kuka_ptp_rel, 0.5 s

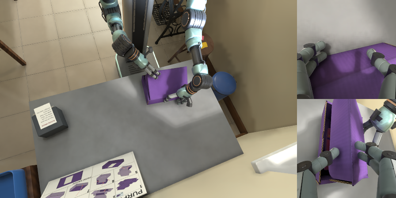R joints -9 -6 122 36 -82 -6, 455 -70 146, 44 64 -63, 84 -5 53, 31, tips 0 -22 142, 12 23 145, -12 29 146. L joints 41 -15 44 12 -83 88, 607 1 43, 0 -39 -92, -18 -91 38, 78, tips 0 48 146, 12 -47 147, -12 -47 147. Torso joints 751. Base. Camera 812 -309 895, -28 20 -94, 30 95 11

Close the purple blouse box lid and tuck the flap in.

R: PTP_REL {A1 -7.67, A2 -1.02, A3 -1.28, A4 3.35, A5 14.33, A6 -14.79}
R: GRIP(17.8)
R: SET_thumb({thumb_x 0.0, thumb_y 11.8, thumb_z -3.3})
R: SET_index({index_x 0.0, index_y -10.3, index_z -2.1})
R: SET_middle({middle_x 0.0, middle_y -12.1, middle_z -2.8})
L: PTP_REL {A1 0.15, A2 0.04, A3 -0.30, A4 0.07, A5 0.12, A6 -0.02}
L: GRIP(78.6)
